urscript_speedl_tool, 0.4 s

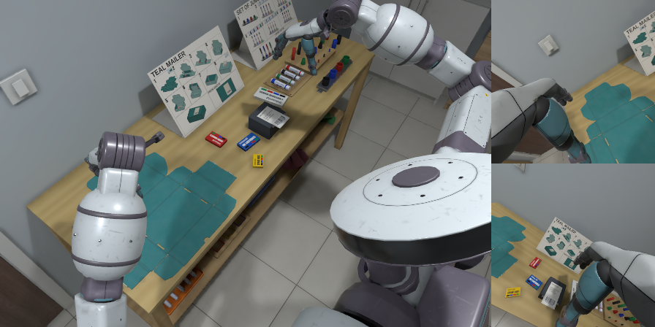R 180 740 1013, 0 100 0, -80 0 60, 119, tips 21 -14 152, 30 130 154, 6 130 155. L -323 808 571, 1 100 0, 80 0 -60, 119, tips 22 14 152, 30 -130 154, 6 -130 154. Base. Camera 1920, 2 79 62, 100 -2 0

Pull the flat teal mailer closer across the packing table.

speedl(in_tool([0.000, 0.000, 0.000, 0.00, 0.00, 0.00]), a=5) # right
rq_move(0) # right
set_thumb([0.000, 0.000, 0.000]) # right
set_index([0.000, 0.000, 0.000]) # right
set_middle([0.000, 0.000, 0.000]) # right
speedl(in_tool([0.000, 0.000, 0.000, 0.00, 0.00, 0.00]), a=5) # left
rq_move(0) # left
set_thumb([0.000, 0.000, 0.000]) # left
set_index([0.000, 0.000, 0.000]) # left
set_middle([0.000, 0.000, 0.000]) # left
set_base([0.005, 0.026, -0.023])
